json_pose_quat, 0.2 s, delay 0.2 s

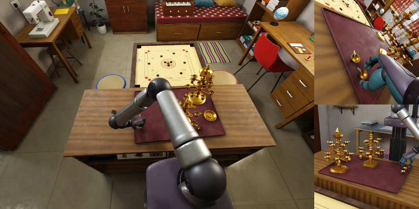R 476 232 829, -3 -11 -99, 56 -82 7, 41, tips 15 19 124, 23 75 125, 6 75 125, -10 40 66, -22 39 60. Base. Head -6 54. Camera 15 148 1716, 58 -6 -81, -10 -100 0
{"arm": {"position": [0.476, 0.232, 0.829], "rotation": [0.048, 0.955, 0.292, -0.032], "gripper": 0.041, "thumb": [0.015, 0.019, 0.124], "index": [0.023, 0.075, 0.125], "middle": [0.006, 0.075, 0.125], "ring": [-0.010, 0.040, 0.066], "little": [-0.022, 0.039, 0.060]}, "base": [0.000, 0.000, 0.000], "head": [-0.099, 0.951]}

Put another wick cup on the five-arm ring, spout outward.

{"arm": {"position": [0.476, 0.232, 0.810], "gripper": 0.031, "thumb": [0.015, 0.024, 0.124], "index": [0.023, 0.070, 0.125], "middle": [0.006, 0.070, 0.125], "ring": [-0.010, 0.040, 0.065], "little": [-0.021, 0.039, 0.060]}, "head": [-0.099, 0.950]}
